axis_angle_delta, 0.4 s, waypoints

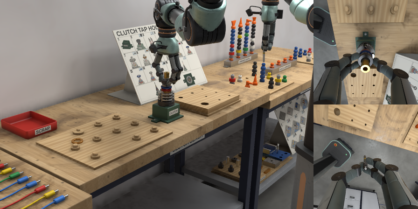R 547 -187 233, 1 -1 -100, 77 -64 1, 0, tips 0 -8 145, 12 7 147, -12 0 145. L 550 191 140, 0 0 -100, 88 47 0, 29, tips 0 24 146, 12 -22 147, -12 -22 147. Base. Camera -861 702 567, 90 -30 -33, -32 -95 1

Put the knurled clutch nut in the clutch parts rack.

right position: 0.0 0.0 0.0; thumb: 0.0 0.7 -0.3; index: 0.0 -1.1 -0.5; middle: 0.0 -0.2 -0.1
left position: 0.0 0.1 0.0; rotation: 0.00 0.00 1.00 29.1; gripper: 1.0; thumb: 0.0 -2.7 -1.2; index: 0.0 2.1 -0.8; middle: 0.0 2.0 -0.7
base: 0.0 0.0 0.0
